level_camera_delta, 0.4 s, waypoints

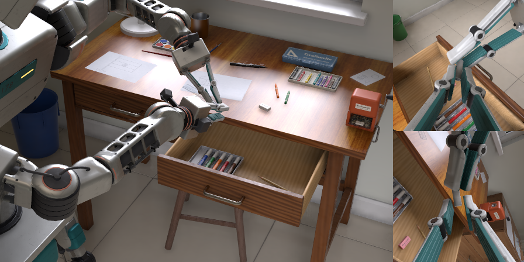R 83 944 1472, 56 36 74, 39 -91 15, 19. L 67 932 1513, 45 56 -69, -89 31 -33, 10. Camera 1823, 1 57 82, 100 -2 0

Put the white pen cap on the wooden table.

R499499497500500500513 L499500501500500500490
